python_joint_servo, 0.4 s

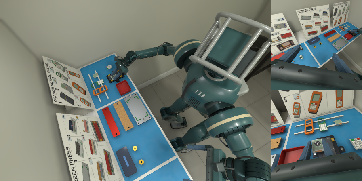R joints 1 51 4 110 -126 53 -1, 523 -380 59, 78 19 -59, 24 -97 1, 35. L joints -23 69 86 141 -67 93 11, 280 321 332, 71 -34 -62, -49 -87 -8, 110. Torso joints 329. Base. Camera 430 344 988, -4 -51 -86, -97 22 -9
right.servo_j([0.017, 0.887, 0.076, 1.916, -2.195, 0.920, -0.025])
right.gripper.move(0.035)
left.servo_j([-0.398, 1.207, 1.502, 2.458, -1.161, 1.616, 0.188])
left.gripper.move(0.110)
torso.move(0.329)
base.move(0.000, 0.000, 0.000)

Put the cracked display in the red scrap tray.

right.servo_j([-0.047, 0.786, 0.022, 2.167, -2.447, 1.029, 0.195])
right.gripper.move(0.029)
